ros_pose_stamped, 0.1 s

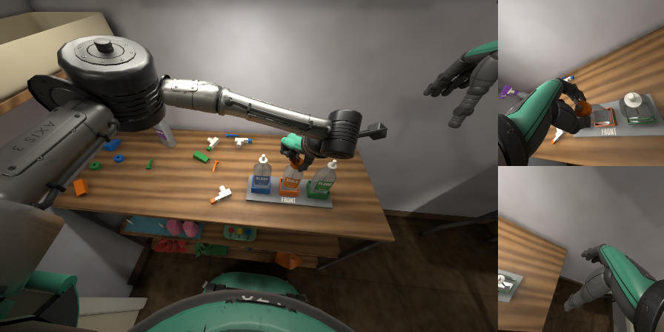R 477 -352 355, 0 0 -100, 98 -18 0, 96, tips 15 -12 123, 21 106 124, 4 106 125, -13 107 122, -28 104 102. L 451 -95 171, 0 0 -100, -95 -32 0, 29, tips 16 -25 124, 24 -69 125, 6 -69 125, -10 -40 63, -21 -39 56. Base. Camera 126 8 547, 62 8 -78, 11 -99 -1
right_pose: {position: {x: 0.4774, y: -0.3522, z: 0.3550}, orientation: {x: 0.767, y: 0.642, z: -0.001, w: 0.001}}
right_gripper: {position: 0.0960}
right_thumb: {thumb_x: 0.0150, thumb_y: -0.0120, thumb_z: 0.1231}
right_index: {index_x: 0.0211, index_y: 0.1056, index_z: 0.1242}
right_middle: {middle_x: 0.0040, middle_y: 0.1063, middle_z: 0.1253}
right_ring: {ring_x: -0.0125, ring_y: 0.1067, ring_z: 0.1216}
right_little: {little_x: -0.0281, little_y: 0.1044, little_z: 0.1022}
left_pose: {position: {x: 0.4514, y: -0.0952, z: 0.1714}, orientation: {x: -0.813, y: 0.582, z: -0.001, w: 0.002}}
left_gripper: {position: 0.0294}
left_thumb: {thumb_x: 0.0160, thumb_y: -0.0247, thumb_z: 0.1240}
left_index: {index_x: 0.0236, index_y: -0.0690, index_z: 0.1252}
left_middle: {middle_x: 0.0062, middle_y: -0.0691, middle_z: 0.1249}
left_ring: {ring_x: -0.0096, ring_y: -0.0401, ring_z: 0.0628}
left_little: {little_x: -0.0213, little_y: -0.0394, little_z: 0.0565}
base: {forward: 0.0000, left: 0.0000, turn_left: 0.000}

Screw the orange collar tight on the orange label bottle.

right_pose: {position: {x: 0.4773, y: -0.3516, z: 0.3553}, orientation: {x: 0.767, y: 0.642, z: -0.001, w: 0.002}}
right_thumb: {thumb_x: 0.0149, thumb_y: -0.0120, thumb_z: 0.1231}
left_pose: {position: {x: 0.4513, y: -0.0943, z: 0.1710}, orientation: {x: -0.668, y: 0.744, z: 0.002, w: -0.001}}
left_gripper: {position: 0.0142}
left_thumb: {thumb_x: 0.0160, thumb_y: -0.0367, thumb_z: 0.1220}
left_index: {index_x: 0.0226, index_y: -0.0620, index_z: 0.1242}
left_middle: {middle_x: 0.0060, middle_y: -0.0638, middle_z: 0.1233}
left_ring: {ring_x: -0.0096, ring_y: -0.0401, ring_z: 0.0604}
left_little: {little_x: -0.0203, little_y: -0.0404, little_z: 0.0549}
